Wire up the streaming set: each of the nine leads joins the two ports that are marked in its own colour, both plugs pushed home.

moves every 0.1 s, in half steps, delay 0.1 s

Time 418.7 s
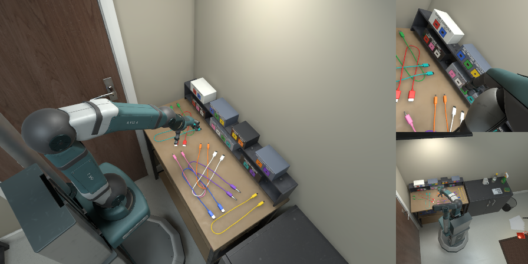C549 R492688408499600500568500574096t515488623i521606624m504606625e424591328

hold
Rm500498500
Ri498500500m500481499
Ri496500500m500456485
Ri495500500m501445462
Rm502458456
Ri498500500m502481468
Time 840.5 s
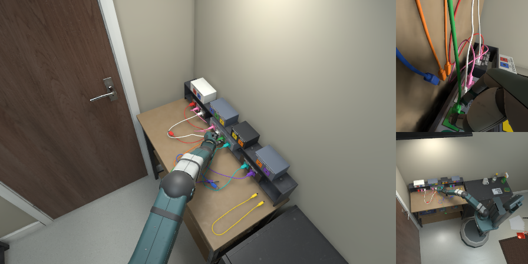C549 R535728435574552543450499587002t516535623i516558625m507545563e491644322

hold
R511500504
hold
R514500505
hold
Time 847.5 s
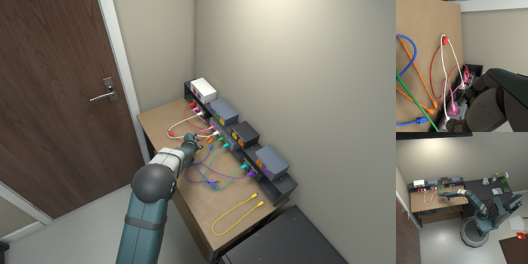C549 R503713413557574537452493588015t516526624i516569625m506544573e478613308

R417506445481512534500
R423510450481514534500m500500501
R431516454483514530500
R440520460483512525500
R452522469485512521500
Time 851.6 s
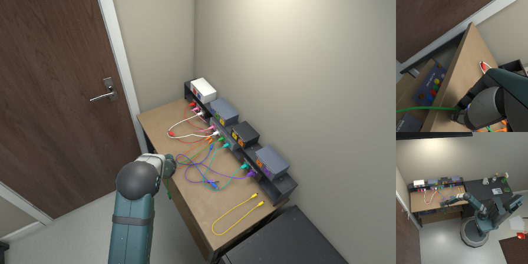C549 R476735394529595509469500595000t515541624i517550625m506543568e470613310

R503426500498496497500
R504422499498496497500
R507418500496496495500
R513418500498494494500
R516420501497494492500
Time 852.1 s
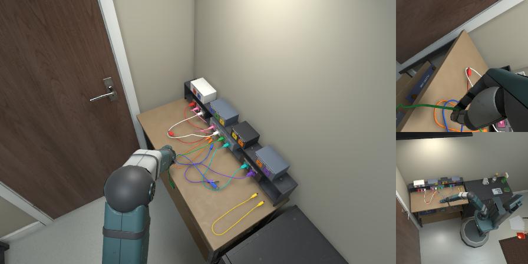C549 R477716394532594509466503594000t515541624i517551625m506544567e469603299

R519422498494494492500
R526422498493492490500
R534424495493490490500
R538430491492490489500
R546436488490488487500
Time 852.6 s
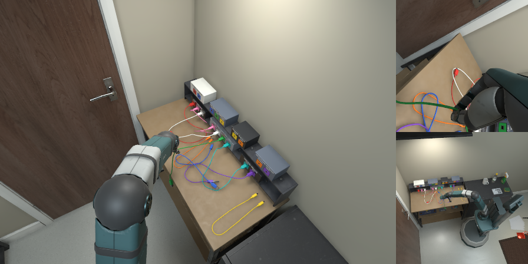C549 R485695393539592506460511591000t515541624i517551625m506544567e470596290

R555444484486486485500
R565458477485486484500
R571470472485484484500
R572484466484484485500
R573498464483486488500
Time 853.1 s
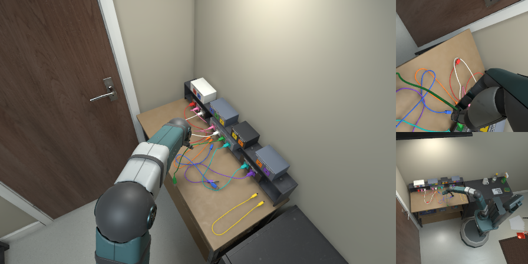C549 R501684388551586502450528582000t515541624i517551626m506544567e474594286

R572510459484486489500
R566516458486488491500
R554516462487490492500
R543516468491492494500
R533514473492494496500
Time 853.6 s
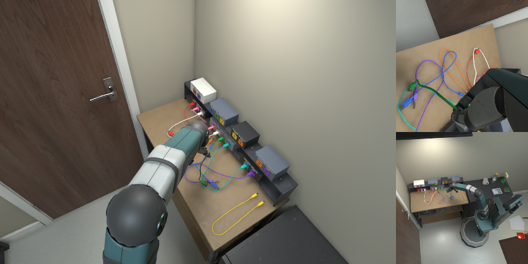C549 R518686378559581497445543571000t515541624i517551626m506544567e479594285

R523510481
R512504489497498500500
hold
R500498497500500500500
hold
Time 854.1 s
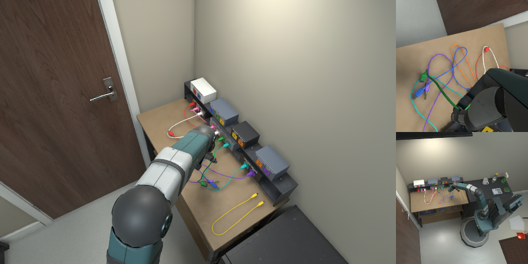C549 R522689375560580496444546568000t515542624i517552626m506544567e480595285

R499498496
R504500485
R509504471502502499500
R510508463502504499500
R512510459500504500500
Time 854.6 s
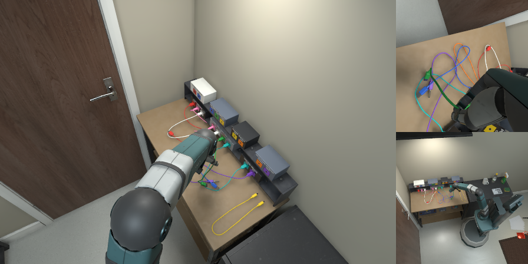C549 R524690370561579495445546569000t515543623i516554626m506544567e480593282

R512512459499504498500
R513512458
R513514458502504499500
R510518460500504500500
R511524462499504498500
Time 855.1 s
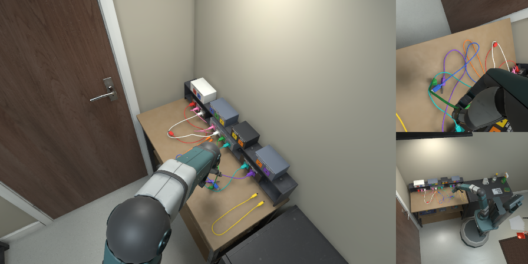C549 R527695360561579493448547571000t515544623i516556627m506544567e481591278

R512526466
R509526471
R505526476
R504524482500502500500
R500518490
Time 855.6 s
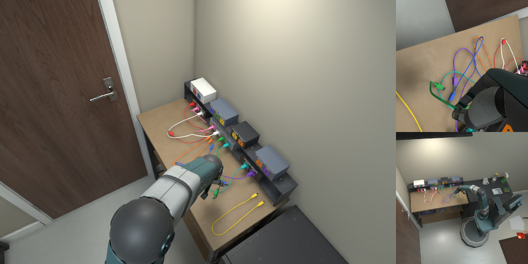C549 R530702354562578492449548571000t515544623i516557627m506544567e482592278

R491518494500498500500
R480520497499494498500
R468522501497490500500
R460522507497486500500
R456520511496484498500
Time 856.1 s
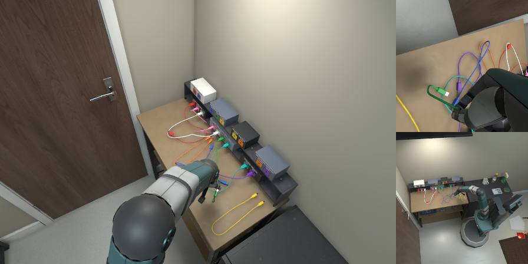C549 R525708355563577495444550567000t515543623i516554626m506544567e482593281

R454520512496482498500
R454518515496482498500
R456518518496482498500
R454516519496482498500
R455516521496482498500
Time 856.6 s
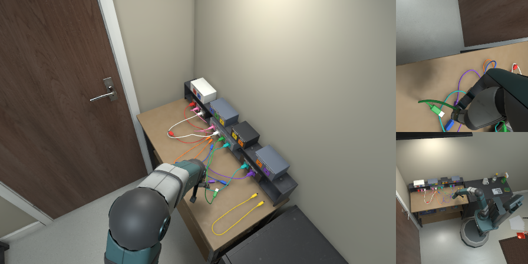C549 R513712359565576503435553554000t515542624i517552626m506544567e479594285

R457516519496482498500
R460516520496484498500
R466514518497486500500
R474512515497488500500
R484506509
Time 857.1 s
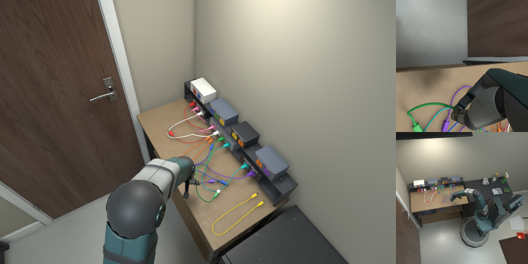C549 R504717364565576510429555543000t515542624i517552626m506544567e476597290

hold
hold
R498500501
hold
hold
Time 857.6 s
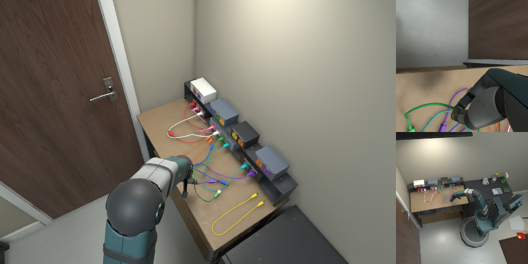C549 R503717364565576510428555542000t515542624i517552626m506544567e476597290

R488510504500496500500
R474522509499490498500
R465532513499488498500
R463536517499488498500
R462538519499486498500
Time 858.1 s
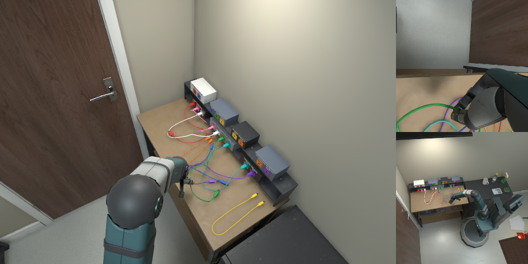C549 R496724368564575516425556535000t515542624i517552626m506544567e474600295

R462538519499486498500
R464538519502488499500
R468538521502490499500
R471534519500490500500
R476528515500492500500
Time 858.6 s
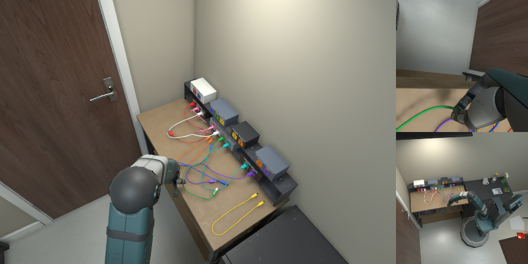C549 R487734373563575522423557527000t515542624i517552626m506544567e471606303

R482520513500494500500
R487514510500496500500
R494508505t500498500i500500499m500499501
Rt500488501i499511501m500499505
Rt500482501i498519500m500499507
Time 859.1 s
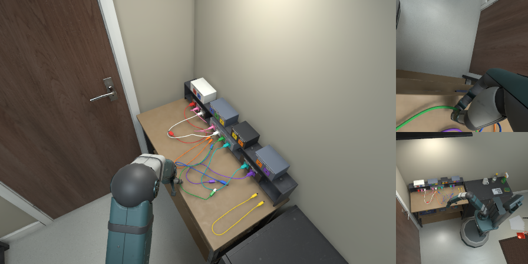C549 R485737375563574524422558525000t515539624i517554625m506543568e470609306

Rt500484500m500500503
Rt500490500i499511499m500500502
Rm500500502
hold
hold
hold
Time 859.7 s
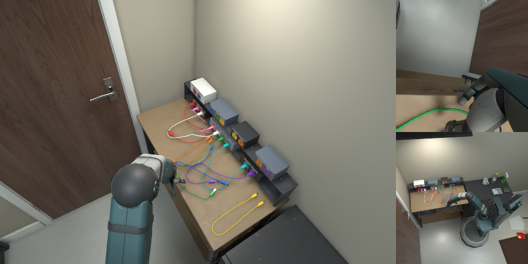C549 R485736375563574524422558525020t515522624i515572625m506543574e470609306

hold
R497494500
R493488498500498500500
R488474494
R482460493500496500500
R474444489500494500500
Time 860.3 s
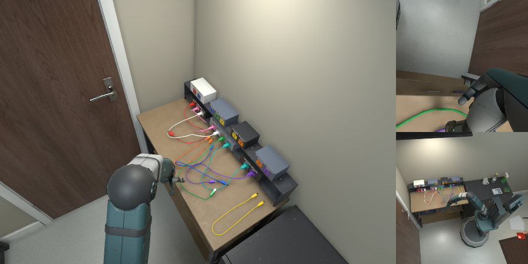C549 R483731374562574525422558524020t515522625i515572625m506543574e469605302

R468432487500492500500
R462422486500492500500
R463422487500492500500
R478450491
R492484496
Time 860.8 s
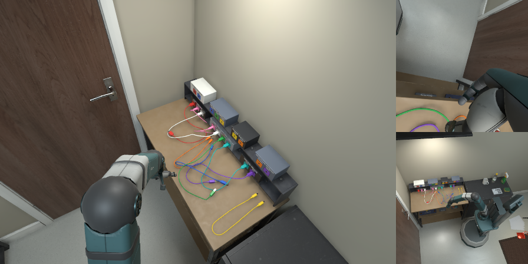C549 R474713370560574529420558519020t515522625i515572625m506543574e465595289

hold
hold
R511468494501510502500t500502500
R527438490504520505500t500501500i500499500
R553428481506536508500
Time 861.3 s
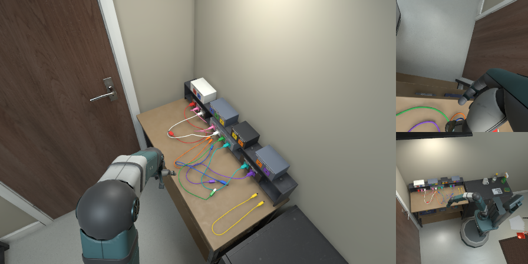C549 R477706369561575526421556525019t515524625i515572625m506543574e466593285

R574434475510550513500
R587442473511560514500i500499500
R592452469514564515500
R592462466515564516500
R591468462516564515500
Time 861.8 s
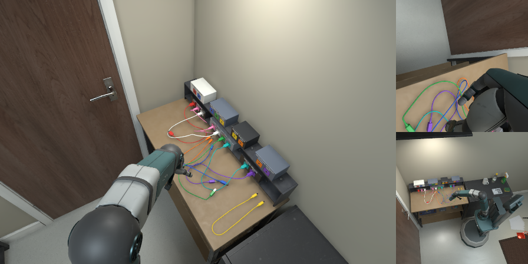C549 R498692361557582501441540570018t515523624i515571625m506543574e471587271

R590472460516562515500
R588476457516562515500
R588482454519562516500
R584484452519562516500
R582488449521562515500
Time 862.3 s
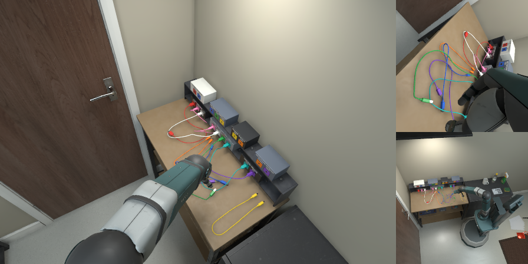C549 R520686349539591487487520597018t515523625i515571625m506543574e473585262

R579492446521560515500
R578496444524560515500
R574498442525560514500
R572502439525560514500
R570504436527560513500
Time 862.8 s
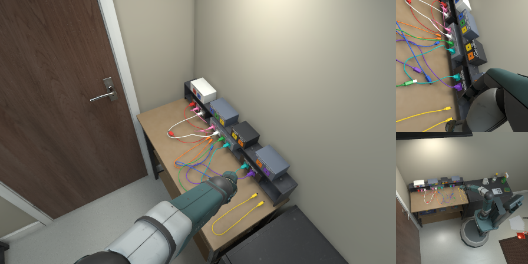C549 R538686335518598492542500591018t515523624i515571625m506543574e474584255

R567508433528560511500
R565512430530560513500
R561516428531558512500
R557520426532558509500
R552524422533556508500
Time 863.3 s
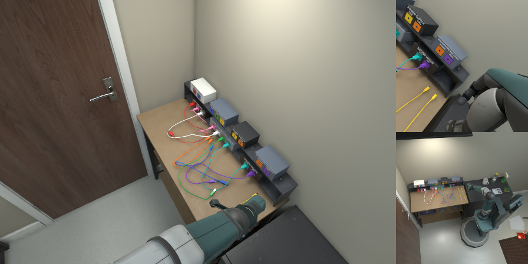C549 R554689318507599514584487553018t515523624i515571625m506543574e475584252

R550530420533556508500
R546536418536556508500
R542542416536556505500
R537550413538554504500
R533558413540554503500
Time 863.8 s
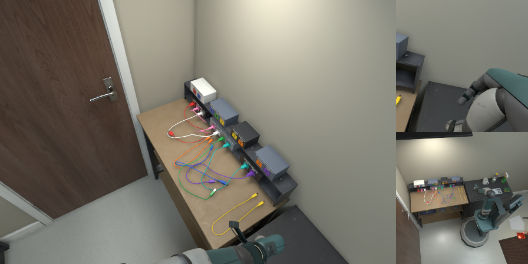C549 R566698298515589542599485498018t515523624i515571625m506543574e484585253

R529566419538550501500
R526568428533542501500
R515546454517526500500
R506518481
R501502494500502500500
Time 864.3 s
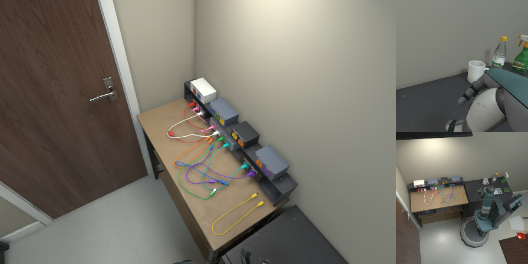C549 R572710285529578556593490465018t515523624i515571625m506543574e501591255

R500500497
hold
hold
R500478500
R501456502
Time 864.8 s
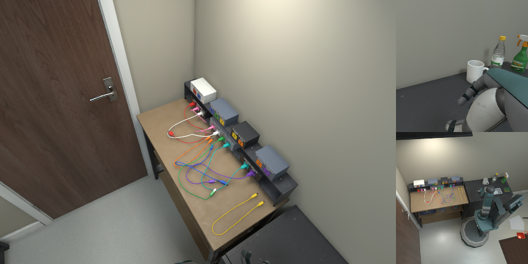C549 R572709285529578555593491465018t515523624i515571625m506543574e499590254

R500446500
R500450500
R500458500
R498464501
R497478500
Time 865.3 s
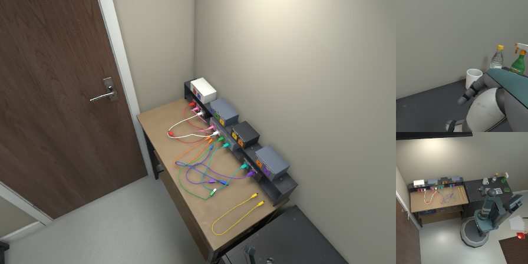C549 R572696285529578555593490465018t515523624i515571625m506543574e485585250

hold
hold
hold
hold
B506500500
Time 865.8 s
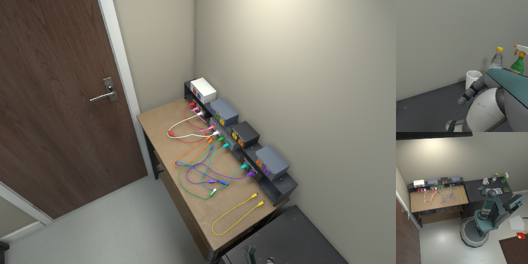C549 R572695285529578555593490465018t515523624i515571625m506543574e483585250

B516500500
B527500500
B537500500
B546500500
B554500501
